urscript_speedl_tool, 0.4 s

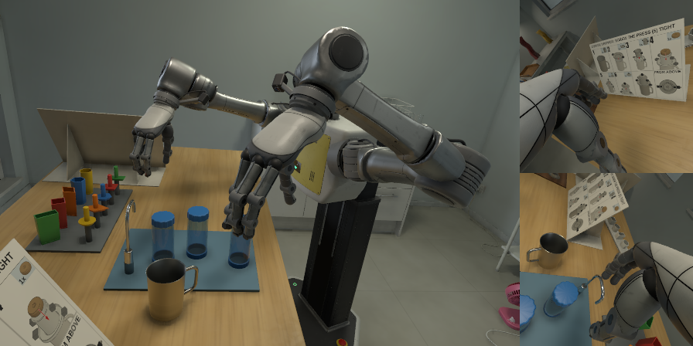R -225 337 798, 1 100 1, -41 2 -91, 70, tips 12 8 134, 26 93 135, 7 94 135, -11 43 71. L 29 236 436, 0 100 0, 63 0 78, 104, tips 9 10 133, 25 -112 135, 6 -113 135, -11 -113 131. Base. Camera 601, 4 39 92, 99 -10 0

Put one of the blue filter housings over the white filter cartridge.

speedl(in_tool([0.095, 0.072, 0.161, -0.01, 0.00, -0.15]), a=5) # right
rq_move(82) # right
set_thumb([0.000, 0.000, 0.000]) # right
set_index([0.000, 0.000, 0.000]) # right
set_middle([0.000, 0.000, 0.000]) # right
set_ring([0.000, 0.000, 0.000]) # right
speedl(in_tool([0.000, 0.000, 0.000, 0.00, 0.00, 0.00]), a=5) # left
rq_move(0) # left
set_thumb([0.000, 0.000, 0.000]) # left
set_index([0.000, 0.000, 0.000]) # left
set_middle([0.000, 0.000, 0.000]) # left
set_ring([0.000, 0.000, 0.000]) # left
set_base([0.000, 0.000, 0.000])
